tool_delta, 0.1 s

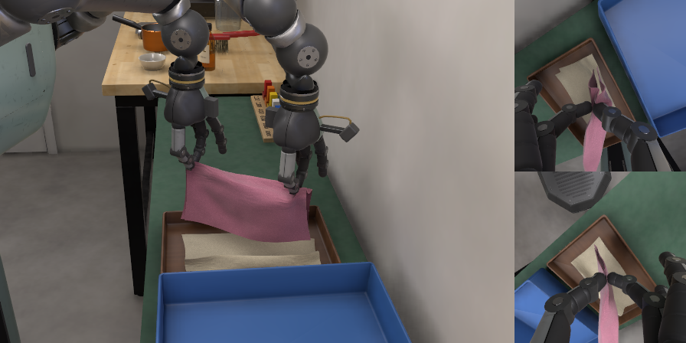R -106 485 898, 0 100 1, 46 -1 89, 0, tips 0 -1 144, 23 78 145, 0 16 146, -23 78 145. L 77 479 808, 2 100 0, -44 1 -90, 0, tips 0 0 143, 23 -78 145, 0 -17 145, -23 -87 141. Base. Camera 664, 2 49 87, 100 -3 0

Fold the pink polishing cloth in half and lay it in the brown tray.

R500500500t500515491i500500500m500478490r500500500 L500500500t500489494i500500500m500519492r500500500 B500500500
